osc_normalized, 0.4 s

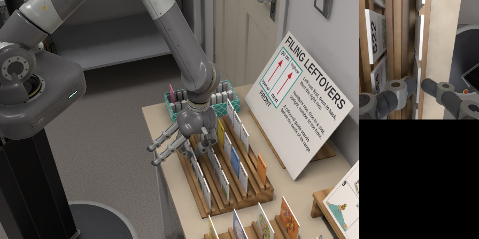R 465 243 890, -7 -8 -99, -66 -75 10, 6, tips 0 -16 176, 30 125 157, 0 13 178, -30 125 157. Base. Camera 1039 -619 1946, -43 61 -67, 84 54 -5

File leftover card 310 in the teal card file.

[0.001, 0.001, 0.021, 0.000, 0.000, 0.000, 1.00, 0.000, 0.023, 0.003, 0.000, 0.000, 0.000, 0.000, -0.036, -0.007, 0.000, 0.000, 0.000, 0.000, 0.000, 0.000]
